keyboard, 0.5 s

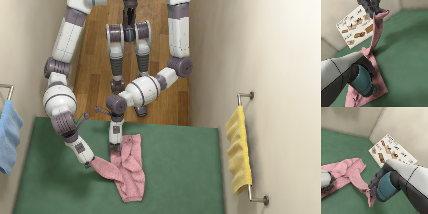R -189 1401 426, 1 100 0, 55 -1 -83, 0, tips 21 43 152, 35 55 153, 6 57 153. L -75 1561 574, 0 100 -1, -15 1 99, 30, tips 22 -33 153, 30 -83 155, 6 -83 155. Base. Camera 2385, 10 88 46, 99 -11 0

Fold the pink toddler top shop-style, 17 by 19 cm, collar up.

L> e1 z2 thumb -1 1 0
